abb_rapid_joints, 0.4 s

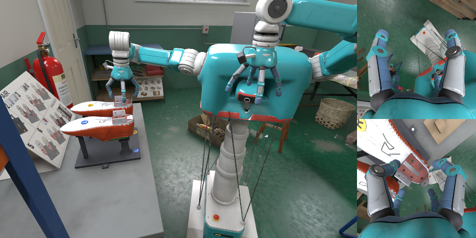R joints -47 80 69 126 -81 109 82, 204 -539 208, 2 -6 -100, -43 90 -6, 83, tips 0 -49 123, 48 0 123, 0 48 123, -49 0 123. L joints 121 23 -70 82 -61 97 -2, 350 -56 326, 0 0 -100, 0 -100 0, 126, tips 0 73 123, 73 0 123, 0 -73 123, -73 0 123. Torso joints 412. Base. Camera 911 -198 535, -85 -12 -51, -16 99 2
T_ROB_R: MoveAbsJ [-47.0,80.3,69.2,125.7,-80.8,109.1,81.9], vmax, fine, tool0;
T_ROB_R: g_MoveTo 83.3;
T_ROB_R: Set_thumb [0.0,-48.6,123.0];
T_ROB_R: Set_index [48.3,0.0,122.9];
T_ROB_R: Set_middle [0.0,48.1,123.2];
T_ROB_R: Set_ring [-49.0,0.0,123.0];
T_ROB_L: MoveAbsJ [120.8,23.0,-69.9,81.8,-61.5,97.1,-1.9], vmax, fine, tool0;
T_ROB_L: g_MoveTo 126.1;
T_ROB_L: Set_thumb [0.0,72.7,123.1];
T_ROB_L: Set_index [72.8,0.0,123.1];
T_ROB_L: Set_middle [0.0,-72.8,123.1];
T_ROB_L: Set_ring [-72.8,0.0,123.1];
Set_torso [411.6];
Set_base [0.0,0.0,0.0];

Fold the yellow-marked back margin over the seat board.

T_ROB_R: MoveAbsJ [-47.1,80.7,65.2,123.7,-83.4,106.4,79.6], vmax, fine, tool0;
T_ROB_R: Set_index [48.0,0.0,122.9];
T_ROB_R: Set_middle [0.0,48.3,123.2];
T_ROB_R: Set_ring [-48.4,0.0,123.1];
Set_base [0.1,0.0,0.0];
